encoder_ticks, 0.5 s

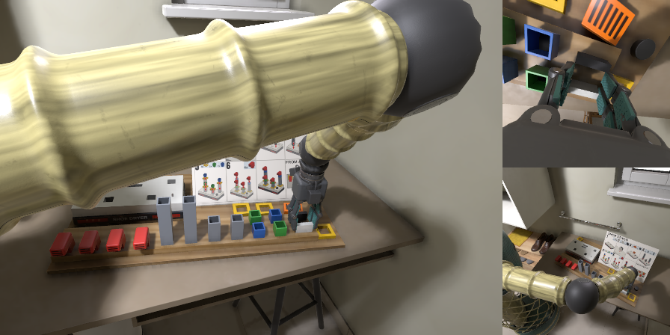R joints 109 50 32 83 -68 -50 -10, 783 -518 60, 1 0 -100, 48 -88 0, 49. Torso joints 713. Camera 72 -561 633, 83 24 -51, 32 -95 6
3290,2615,2413,2992,1275,1477,1933,49,713

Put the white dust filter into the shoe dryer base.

3291,2616,2413,2993,1275,1477,1932,43,713
